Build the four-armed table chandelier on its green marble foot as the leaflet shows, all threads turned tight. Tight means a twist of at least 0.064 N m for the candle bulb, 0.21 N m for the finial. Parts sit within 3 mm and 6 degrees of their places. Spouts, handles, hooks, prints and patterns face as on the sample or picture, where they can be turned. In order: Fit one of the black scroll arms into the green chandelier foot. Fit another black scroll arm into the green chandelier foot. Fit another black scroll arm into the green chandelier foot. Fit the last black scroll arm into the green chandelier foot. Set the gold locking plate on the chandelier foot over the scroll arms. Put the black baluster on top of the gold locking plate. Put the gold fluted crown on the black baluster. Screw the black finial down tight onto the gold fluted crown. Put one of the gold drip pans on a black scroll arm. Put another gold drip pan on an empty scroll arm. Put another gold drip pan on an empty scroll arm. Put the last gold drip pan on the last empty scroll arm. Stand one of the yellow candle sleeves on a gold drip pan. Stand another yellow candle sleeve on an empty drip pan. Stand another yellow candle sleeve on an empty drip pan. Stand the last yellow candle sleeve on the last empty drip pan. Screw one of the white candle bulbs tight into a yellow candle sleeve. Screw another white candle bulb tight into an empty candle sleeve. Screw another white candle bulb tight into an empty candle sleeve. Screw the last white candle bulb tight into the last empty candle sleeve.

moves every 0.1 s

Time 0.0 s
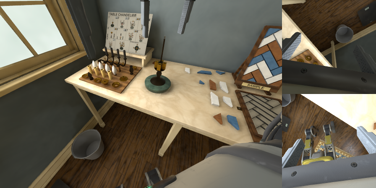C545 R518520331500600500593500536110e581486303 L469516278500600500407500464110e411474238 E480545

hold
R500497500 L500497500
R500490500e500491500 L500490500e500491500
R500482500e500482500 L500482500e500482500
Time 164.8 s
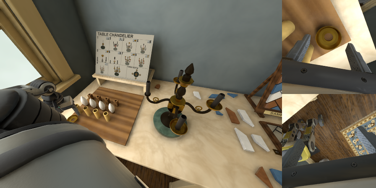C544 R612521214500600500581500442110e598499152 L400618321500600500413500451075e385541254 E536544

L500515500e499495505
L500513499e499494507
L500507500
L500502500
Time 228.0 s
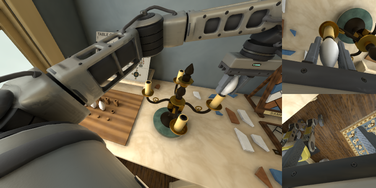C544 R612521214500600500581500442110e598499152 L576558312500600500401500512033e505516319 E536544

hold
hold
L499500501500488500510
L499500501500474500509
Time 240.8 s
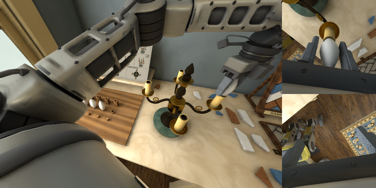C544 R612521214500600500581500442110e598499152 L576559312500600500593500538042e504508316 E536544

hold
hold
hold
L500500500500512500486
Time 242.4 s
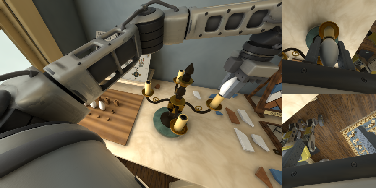C544 R612521214500600500581500442110e598499152 L576559312500600500470500405033e504514318 E536544

L499501501501553500500
L499501501501553500500
L499501501501554500500
L499501501501554500500
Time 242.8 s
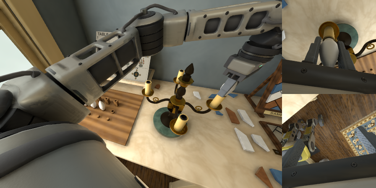C544 R612521214500600500581500442110e598499152 L576559312500600500410500457033e505515318 E536544

L499501501501553500500
L499501501500553500500
L499501501500554500500
L499501501500554500500
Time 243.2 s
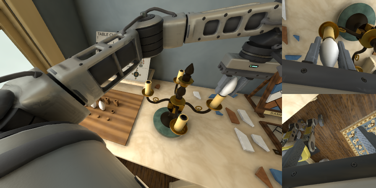C544 R612521214500600500581500442110e598499152 L576559312500600500407500537033e505516319 E536544

L500500501500550500500
L500500501500531500500
hold
hold
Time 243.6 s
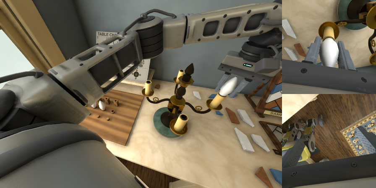C544 R612521214500600500581500442110e598499152 L576559312500600500427500568033e505517319 E536544

hold
L500500501500488500510
L500500501500475500509
L500500501500463500500
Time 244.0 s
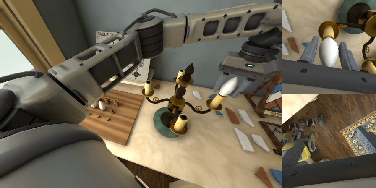C544 R612521214500600500581500442110e598499152 L576559312500600500412500548043e505517319 E536544

L500500500500455500500
L500500499500451500500
L500500499500450499500
L500500500500450499500
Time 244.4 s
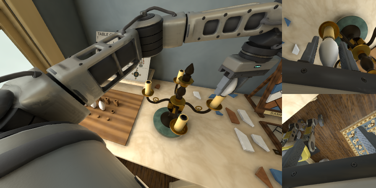C544 R612521214500600500581500442110e598499152 L576559312501600500403501475042e505516319 E536544

L500500501500450500500
L500500500500450500500
L500500499500450500500
L500500500499450500500e499494499
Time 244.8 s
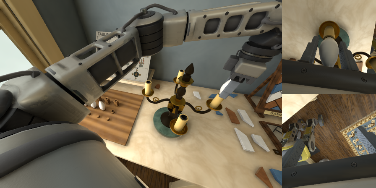C544 R612521214500600500581500442110e598499152 L576559312500600501448501415042e505515319 E536544

L500500500499450500500
L500500500500450500500
L500500500500450500500
L500500500500450500500
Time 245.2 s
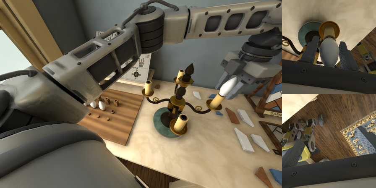C544 R612521214500600500581500442110e598499152 L576560312500600500521500402042e504513318 E536544

L500500500500450500500
L500500500500450500500
L500500500500450500500
L500500500500450500500
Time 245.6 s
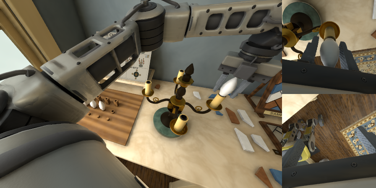C544 R612521214500600500581500442110e598499152 L576560312500600500583500444042e504512318 E536544

L500500500500450500500
L500500500500450500500
L500500500500450500500
L500500500500450500500
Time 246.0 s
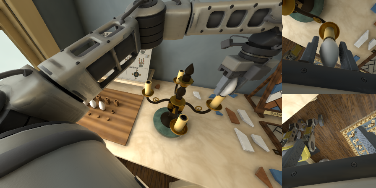C544 R612521214500600500581500442110e598499152 L576560312500600500598500518042e504510317 E536544

L500500500500450500500
L500500500500450499500
L500500500500453500500
L500499500500471500500
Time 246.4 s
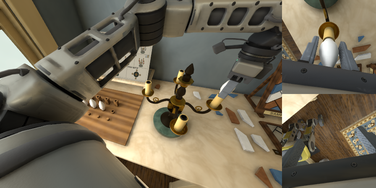C544 R612521214500600500581500442110e598499152 L576560312500600500564500577042e504508316 E536544

L500500500500490500500
hold
hold
L500500500500512500486
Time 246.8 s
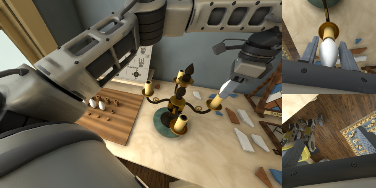C544 R612521214500600500581500442110e598499152 L576560312500600500563500578040e504508316 E536544

L500500500500525500500
L500500500500536500500
L500500500500544500500
L500500500500547500494
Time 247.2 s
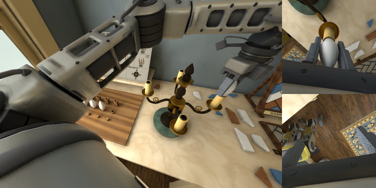C544 R612521214500600500581500442110e598499152 L576560312500600500595500531033e504509317 E536544

L500500500500547500500
L500500500500547500500
L499500500501547500500
L499500500501548500500
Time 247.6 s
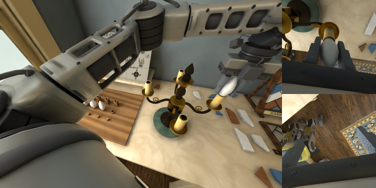C544 R612521214500600500581500442110e598499152 L576560312501600500592500460033e504511318 E536544

L499500500500548501500
L499500500500547501500
L499500500501547500500
L499500500501548500500
